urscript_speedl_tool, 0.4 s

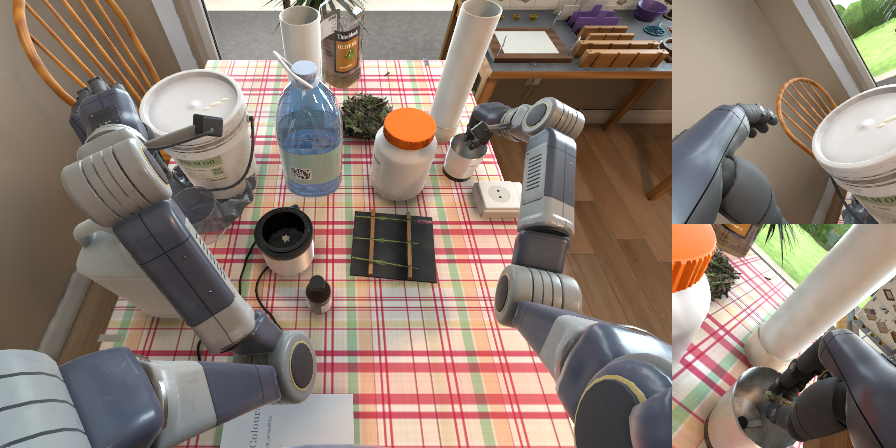R 324 547 586, -3 98 21, -16 -21 96, 6, tips 15 34 125, 21 53 126, 4 56 126, -12 49 121, -27 51 109. L -300 349 386, -25 83 49, 49 55 -68, 96, tips 15 23 117, 21 -117 118, 4 -117 119, -12 -118 115, -28 -114 95. Base. Head 0 57. Camera 657, 0 84 54, 100 0 0

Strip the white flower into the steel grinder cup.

speedl(in_tool([0.000, 0.000, 0.000, 0.00, 0.00, 0.00]), a=5) # right
rq_move(202) # right
set_thumb([-0.002, -0.022, 0.000]) # right
set_index([0.000, 0.034, 0.001]) # right
set_middle([0.000, 0.021, 0.000]) # right
set_ring([0.000, 0.026, 0.000]) # right
set_little([0.000, 0.026, 0.000]) # right
speedl(in_tool([0.000, 0.000, 0.000, 0.00, 0.00, 0.00]), a=5) # left
rq_move(0) # left
set_thumb([0.000, 0.000, 0.000]) # left
set_index([0.000, 0.000, 0.000]) # left
set_middle([0.000, 0.000, 0.000]) # left
set_ring([0.000, 0.000, 0.000]) # left
set_little([0.000, 0.000, 0.000]) # left
set_base([0.000, 0.000, 0.000])
set_head([0.00, 0.00])
